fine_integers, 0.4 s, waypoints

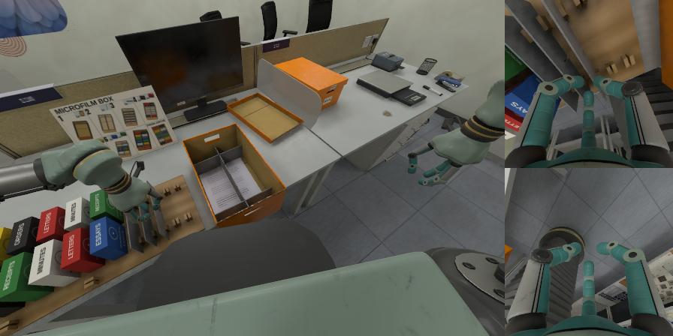R 291 -545 230, -2 1 -100, -86 -50 1, 28, tips 0 -22 147, 19 11 147, -19 11 147. L 374 272 120, 0 0 -100, 36 -93 0, 18, tips 0 17 146, 15 -8 146, -15 -9 146. Base. Head -10 52. Camera 98 -14 624, 60 -11 -79, -17 -98 0
29106,-54490,22970,-27225,15671,333,2821,0,-2212,14681,1915,1094,14657,-1920,1102,14658,37442,27221,11984,-30861,-5754,-9,1810,0,1712,14638,1468,-835,14625,-1473,-878,14615,0,0,0,-1738,9081

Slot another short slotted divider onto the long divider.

29132,-54504,22948,-27226,15669,338,2820,0,-2155,14681,1923,1101,14653,-1953,1120,14664,37377,27171,7720,-30850,-5973,-4,1795,0,1721,14638,1481,-832,14622,-1485,-878,14611,3,-4,-1,-1808,9001
